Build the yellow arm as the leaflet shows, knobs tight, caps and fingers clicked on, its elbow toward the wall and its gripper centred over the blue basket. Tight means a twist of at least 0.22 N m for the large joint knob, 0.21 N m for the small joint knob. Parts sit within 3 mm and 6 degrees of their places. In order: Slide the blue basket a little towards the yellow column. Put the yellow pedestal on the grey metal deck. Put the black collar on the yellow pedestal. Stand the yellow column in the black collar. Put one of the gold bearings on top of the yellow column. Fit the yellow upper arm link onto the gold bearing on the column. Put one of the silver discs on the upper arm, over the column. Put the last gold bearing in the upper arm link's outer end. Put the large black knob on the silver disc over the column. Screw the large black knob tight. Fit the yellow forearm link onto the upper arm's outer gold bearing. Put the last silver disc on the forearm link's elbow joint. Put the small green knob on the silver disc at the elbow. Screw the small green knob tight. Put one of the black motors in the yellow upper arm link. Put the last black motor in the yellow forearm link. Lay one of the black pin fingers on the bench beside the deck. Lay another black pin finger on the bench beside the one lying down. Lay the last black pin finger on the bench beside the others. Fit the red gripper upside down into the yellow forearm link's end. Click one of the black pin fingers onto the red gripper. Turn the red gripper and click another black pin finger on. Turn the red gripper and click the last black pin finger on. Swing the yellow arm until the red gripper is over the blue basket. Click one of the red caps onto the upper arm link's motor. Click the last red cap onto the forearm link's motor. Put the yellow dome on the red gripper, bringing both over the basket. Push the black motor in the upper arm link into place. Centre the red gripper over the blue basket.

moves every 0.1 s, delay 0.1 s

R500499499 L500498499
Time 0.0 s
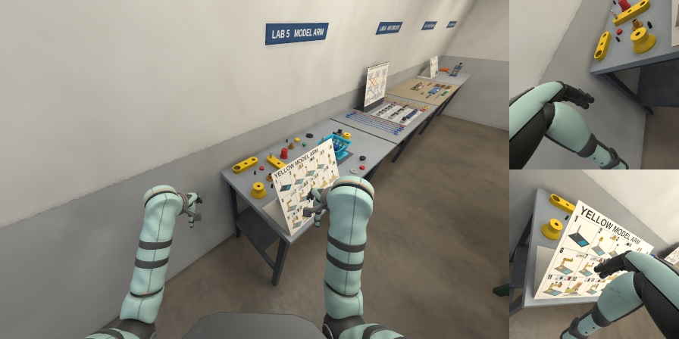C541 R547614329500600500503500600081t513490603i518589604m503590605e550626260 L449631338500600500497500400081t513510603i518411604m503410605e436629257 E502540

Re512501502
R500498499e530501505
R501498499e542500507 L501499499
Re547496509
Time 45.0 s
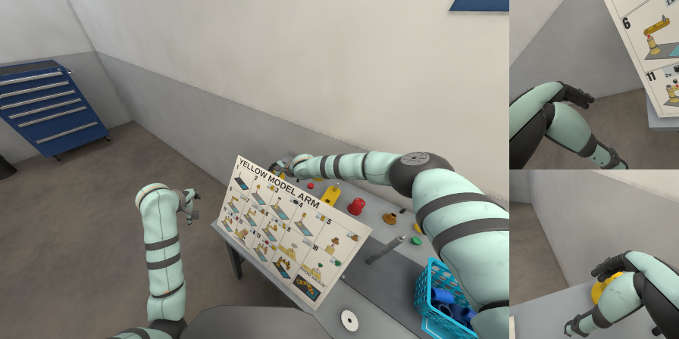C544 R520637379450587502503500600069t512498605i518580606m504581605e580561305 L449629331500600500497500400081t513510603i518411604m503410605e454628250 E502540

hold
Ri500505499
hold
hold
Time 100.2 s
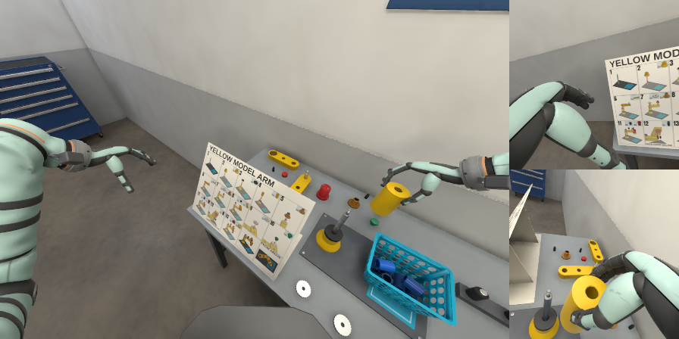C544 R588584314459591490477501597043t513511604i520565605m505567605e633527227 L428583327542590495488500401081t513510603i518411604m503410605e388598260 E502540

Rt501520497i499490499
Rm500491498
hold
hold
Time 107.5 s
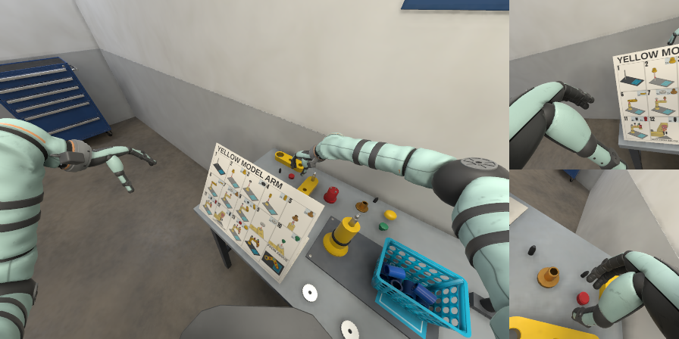C544 R547626377494600496452501588038t513514604i520565606m505565606e597559298 L427582328542591495488500401081t513510603i518411604m503410605e386598261 E502540

R459526509503500496500
R471526505502500498500
R484522501
R494513499
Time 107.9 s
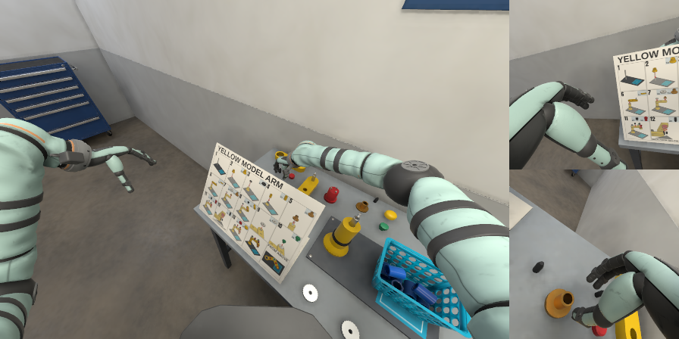C544 R530638381500600499452501588038t513514604i520565606m505565606e580566304 L427582328542591495488500401081t513510603i518411604m503410605e386597261 E502540

hold
hold
R500499499
hold
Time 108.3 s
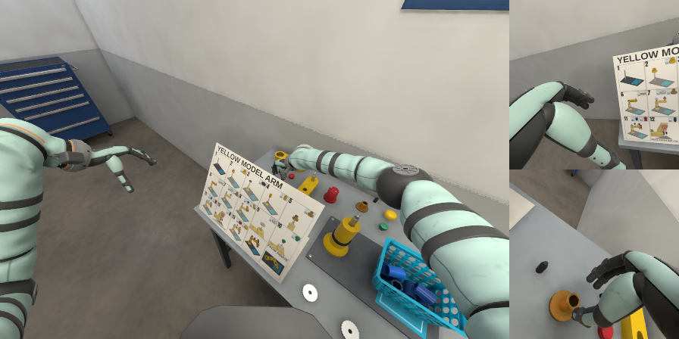C544 R529641382500600500452500588038t513514604i520565606m505565606e577569304 L427582328542591495488500401081t513510603i518411604m503410605e386598261 E502540

hold
R501506498
R501514498501500499500t500503500i500497500m500497500
R500517499t500505499m500497499
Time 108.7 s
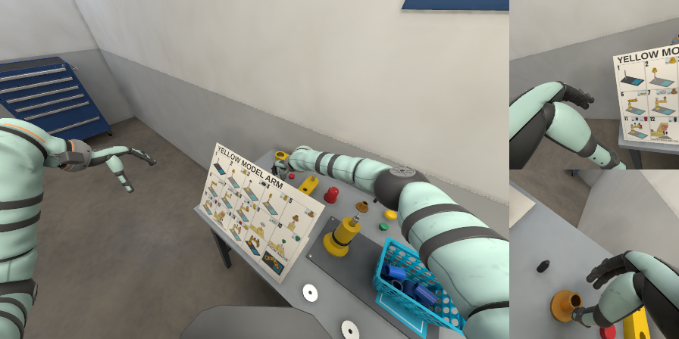C544 R529643382500600500452500588038t513514604i520564606m505565606e576570304 L427582328542591495488500401081t513510603i518411604m503410605e386598261 E502540

R500517499t501515498i499492499m500493498
R501515499t500502500i500498500m500498500
R501512498t500509498i500494499m500494499
R501505498t499494501i500502500m500502501
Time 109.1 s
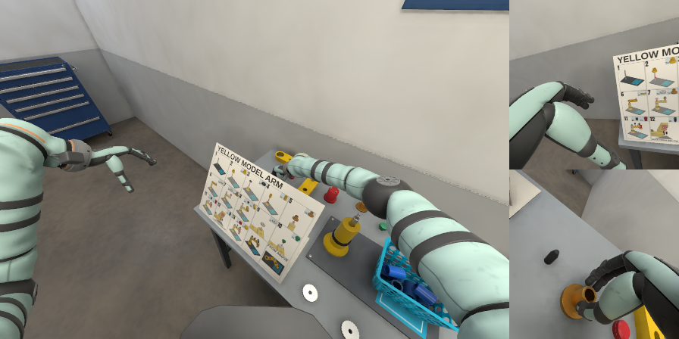C544 R529651382501600500452500588024t513523604i520559605m505559604e572576303 L427582328542591495488500401081t513510603i518411604m503410605e386598261 E502540

Ri500503500
hold
Rt500502500i500497500m500497500
Rt500505500m500495500
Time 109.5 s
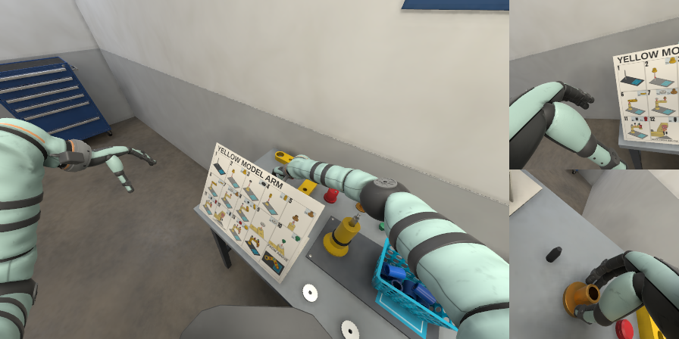C544 R529652382501600500452500588030t512518604i520561605m505561605e571577303 L427582328542591495488500401081t513510603i518411604m503410605e386598261 E502540

Rt500505500i500496500m500495500
Rt500504500i500496500m500495500
Rt500504500i500496500m501500500
Rt500501500i500496500m500501500
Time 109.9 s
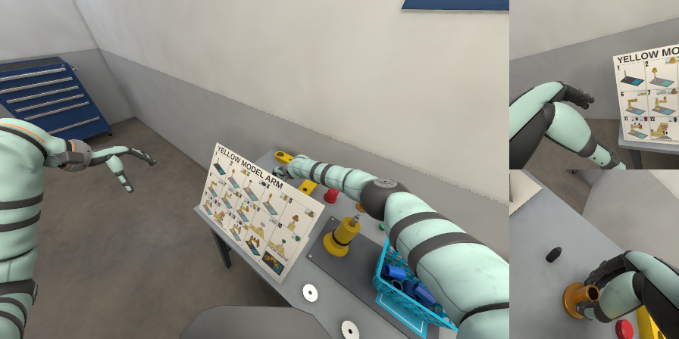C544 R529652382501600500452500588020t513523604i520555605m505556606e571577303 L427582328542591495488500401081t513510603i518411604m503410605e386598261 E502540

Rt501509497i500497499m500494498
Rt502518494i499493497m499489496
R501497498t502516495m499491497
R501487498t502518493i498492497m500491496
R502475497t502521492i498490497m500489496e512480504
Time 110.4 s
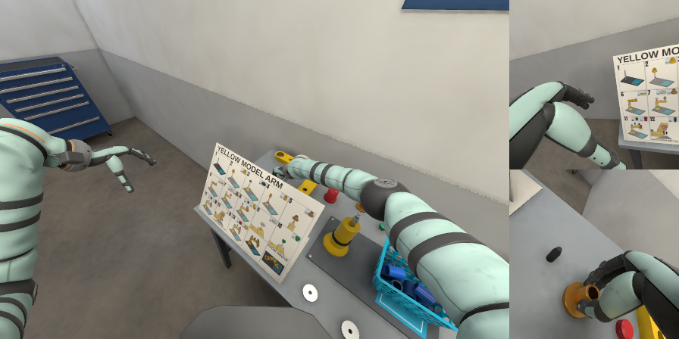C544 R529652382501600500452500588016t513525604i520554605m505555605e572577303 L427582328542591495488500401081t513510603i518411604m503410605e386598261 E502540

R506465492500498500500t502524490i498488496m500488495e522471503
R512458486500496500500t503527488i498486495m499486493
R519458479500494501500t503529486i498485494m499484492
R525462474499492501500i498485495m499485493
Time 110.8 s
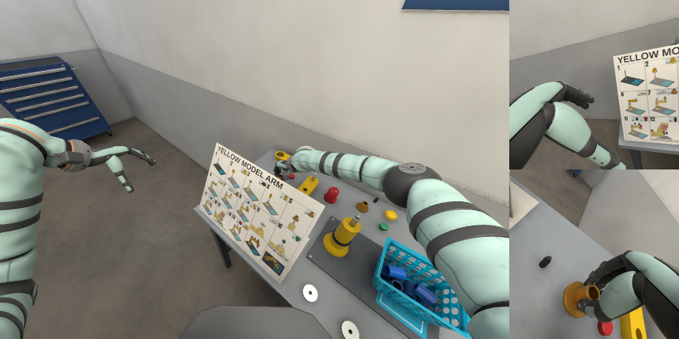C544 R531641380501600501451500587016t513526604i520554605m505555605e582565303 L427582328542591495488500401081t513510603i518411604m503410605e386598261 E502540

R528465471499489500500t503527487i498486495
R529468470499488500500t502526488
R529469469499487501500
R529470468499486500500t502524489i498486495m501487494
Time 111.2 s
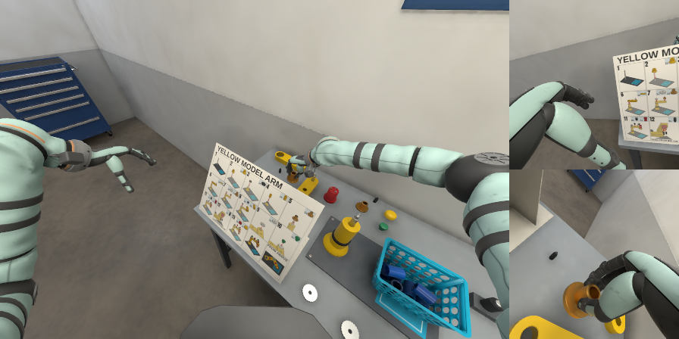C544 R541626369501600501439500580015t513527603i519554605m503554605e601554296 L427582328542591495488500401081t513510603i518411604m503410605e386598261 E502540

R527470466499486500500t501523490i499487495
R526470465499486500500
R524470464499486500500t501523491i498488496m501488495
R522471463499486501500t502522491e523486470
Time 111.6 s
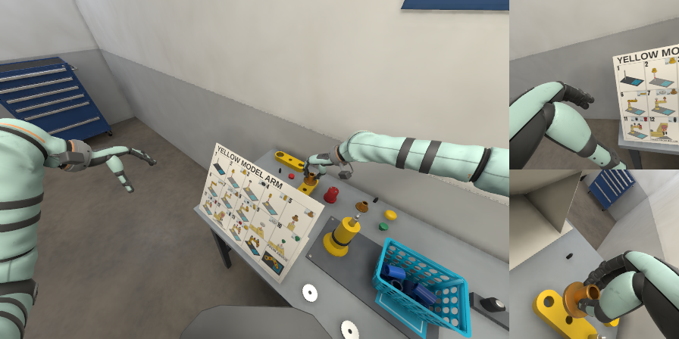C544 R553613355501600501425500566015t513526603i520554605m504555605e616548283 L427582328542591495488500401081t513510603i518411604m503410605e386598261 E502540

R521471463499486501500e520485470
R519470462499486500500e517485469
R517471460499487500500t502522491i499489496
R516472459499488500500
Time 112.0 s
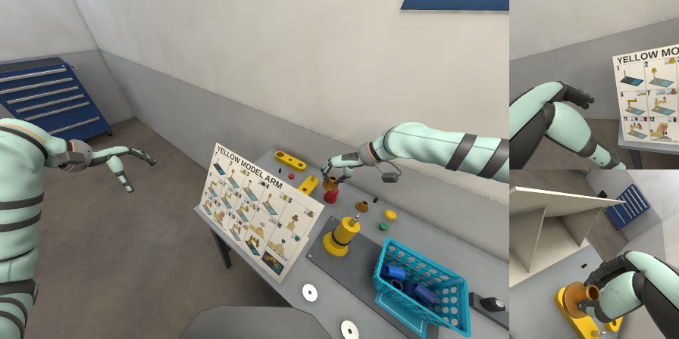C544 R564600337500600501412500547016t512526604i519554605m506555605e626541269 L427582328542591495488500401081t513510603i518411604m503410605e386598262 E502540

R516473459499489500500m499488495
R516477459499490501500
R514492464499493501500
R510507472499497500500
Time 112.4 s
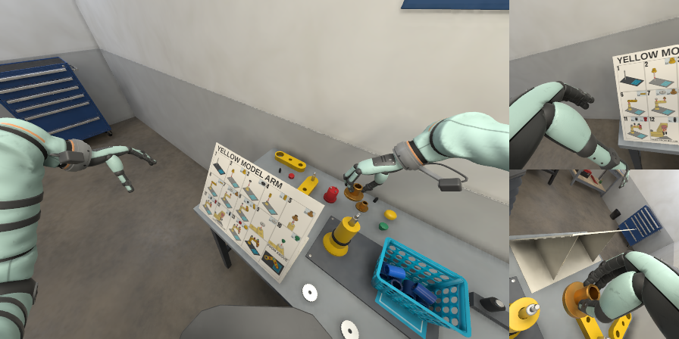C544 R571589319500600502405499532015t512526604i520553605m505555605e631535252 L427582328542591495488500401081t513510603i518411604m503410605e386598262 E502540

R505516484499498500500
R502518495
R500511499
hold
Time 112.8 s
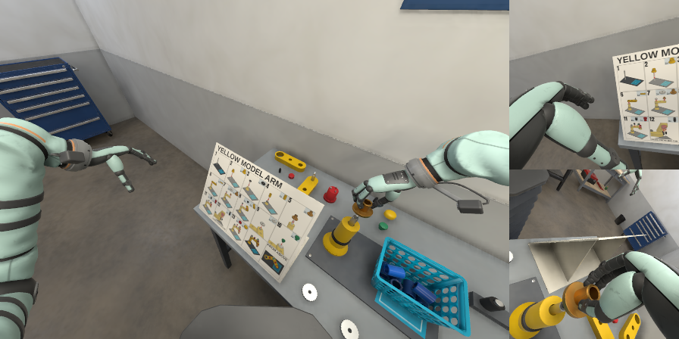C544 R574595312500600501404499528015t512526604i520553605m505555605e633535247 L427582328542591495488500401081t513510603i518411604m503410605e386598262 E502540

hold
hold
hold
R501505500499500500500t503521492
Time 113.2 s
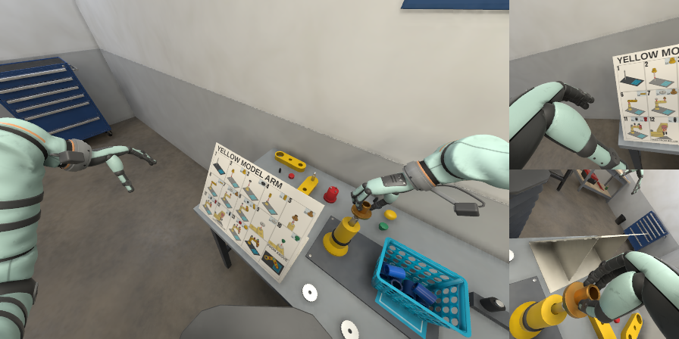C544 R574596312500600501404500528015t512526604i520553605m505555605e633535247 L427582328542591495488500401081t513510603i518411604m503410605e386597262 E502540

R501513500498500501500
R501516500
R501515499
R500512498
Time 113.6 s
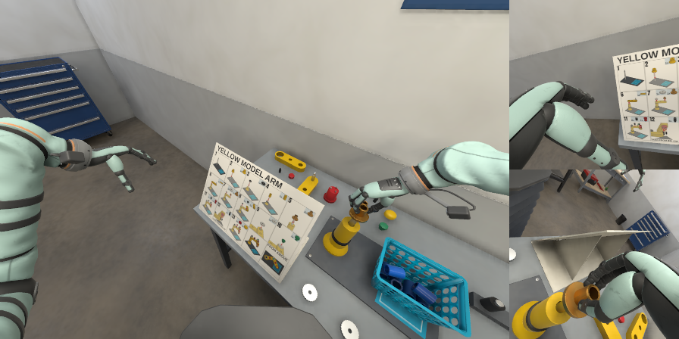C544 R574601312499600499404499528015t512526604i520553605m505555605e633537248 L427582328542591495488500401081t513510603i518411604m503410605e386598262 E502540

R499510498
R499513499t504522491
R500517499
R500515499
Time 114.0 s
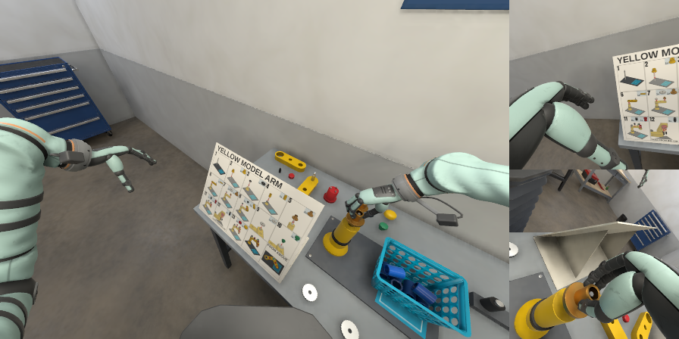C544 R574608312499600499404499528015t512526604i520553605m505555605e633539250 L427582328542591495488500401081t513510603i518411604m503410605e386598262 E502540

R500509499
R500503499
hold
Rt502523490i498488496m500488494
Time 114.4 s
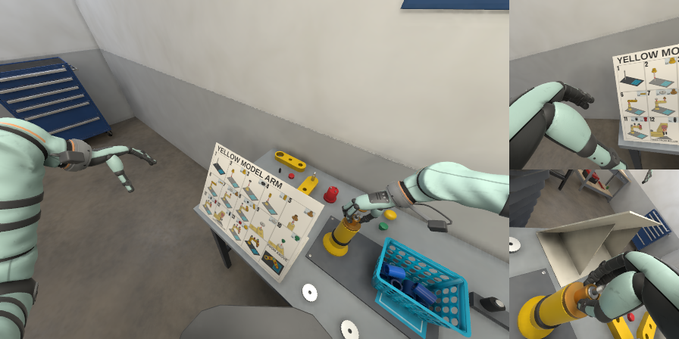C544 R574613312499600499404499528015t513526604i520553605m505554605e633542251 L427582328542591495488500401081t513510603i518411604m503410605e386598262 E502540

hold
Rt502518493i498491497m500490496
Rt500506498i499497499m499497499
Rt500499500i500501500m499500500
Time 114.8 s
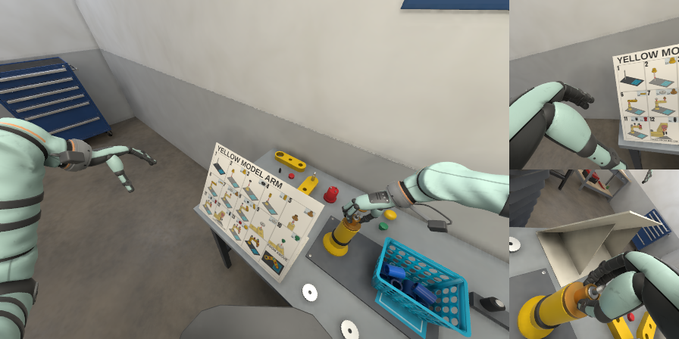C544 R574613312499600499404499528017t513525604i520554605m505555605e633542251 L427582328542591495488500401081t513510603i518411604m503410605e386598262 E502540

Rt500499500i500501500m499501500
Rt500499500i500502500m500502500
R500500499t500498500i500502500m500502500
Rt500497500i500504500m500504500
Ri500502500m500503500
R500496499t500496500i500502500
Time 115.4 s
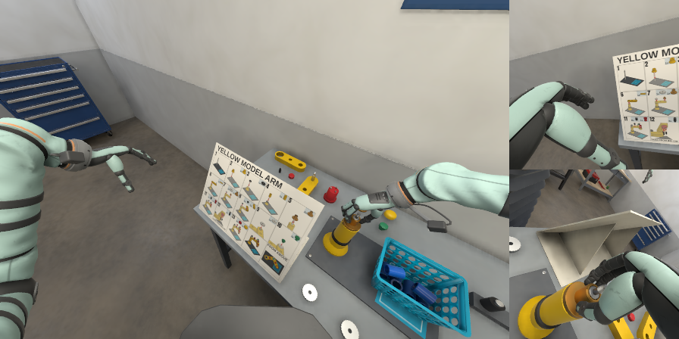C544 R574613312499600499404499528023t513522604i521557605m505558605e633542251 L427582328542591495488500401081t513510603i518411604m503410605e386598262 E502540

R500486499t500493500i500506500m500505500
R500477500t500496500i500504500m500503500e499490497
R500478509500501500500t500492500i499508500m500507500e497492505
R500485520500502500500t500489500i499511500m500511500
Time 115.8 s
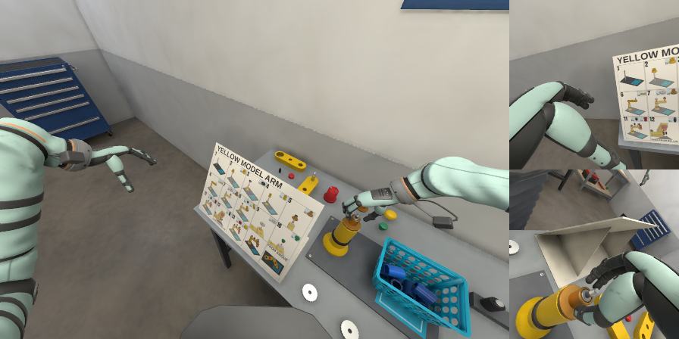C544 R574608312499600499404499528033t513516604i521562605m505563605e633539250 L427582328542591495488500401081t513510603i518411604m503410605e386598262 E502540

R501502531500504500500t500484500i500516500m500515500
R502518538500506499500t500486500i500514500m500514500
R502525541500508499500
R501526541501510500500
